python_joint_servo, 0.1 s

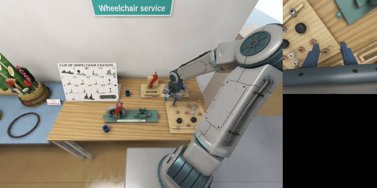R joints 43 35 45 125 -43 37 63, 463 -36 152, 0 0 -100, 50 87 0, 44. Torso joints 602. Base. Head 0 51. Camera 0 150 799, 63 0 -78, 0 -100 0
arm.servo_j([0.746, 0.616, 0.792, 2.178, -0.747, 0.644, 1.101])
arm.gripper.move(0.044)
torso.move(0.602)
base.move(0.000, 0.000, 0.000)
head.move(0.000, 0.890)

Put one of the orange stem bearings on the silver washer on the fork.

arm.servo_j([0.756, 0.722, 0.669, 2.150, -0.875, 0.563, 1.089])
